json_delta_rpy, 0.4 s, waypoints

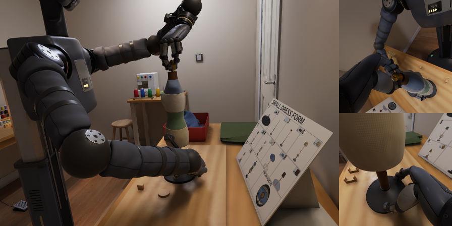R 458 -98 835, -37 53 -76, 76 64 8, 70, tips 19 4 124, 24 87 126, 8 89 125, -10 41 60, -21 40 55. L 443 -73 1229, 0 0 -100, 72 70 0, 16, tips 16 -31 124, 24 -62 126, 6 -62 125, -10 -43 56, -22 -41 51. Base. Camera 394 -878 1270, 3 97 -25, 100 -5 -8

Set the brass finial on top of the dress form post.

{"right": {"position": {"x": -2.0, "y": 0.1, "z": -10.0}, "rotation": {"roll": -0.2, "pitch": -0.1, "yaw": 0.0}, "grip": 0.70, "thumb": {"thumb_x": -3.0, "thumb_y": 2.5, "thumb_z": 0.0}, "index": {"index_x": 0.0, "index_y": 0.7, "index_z": 0.0}, "middle": {"middle_x": -2.0, "middle_y": -1.0, "middle_z": 1.0}, "ring": {"ring_x": 0.0, "ring_y": 0.1, "ring_z": 2.7}, "little": {"little_x": -0.1, "little_y": -0.2, "little_z": 2.5}}, "left": {"position": {"x": 2.0, "y": -0.1, "z": 0.0}, "rotation": {"roll": 0.0, "pitch": 0.0, "yaw": -22.2}, "grip": 0.01, "thumb": {"thumb_x": -0.8, "thumb_y": -8.9, "thumb_z": -2.7}, "index": {"index_x": -1.6, "index_y": 7.2, "index_z": -2.4}, "middle": {"middle_x": 0.0, "middle_y": 4.9, "middle_z": -2.4}, "ring": {"ring_x": -0.1, "ring_y": -0.3, "ring_z": -0.2}, "little": {"little_x": 0.7, "little_y": 0.8, "little_z": 0.6}}, "base": {"forward": -0.1, "left": 0.0, "turn_left": 0.0}}
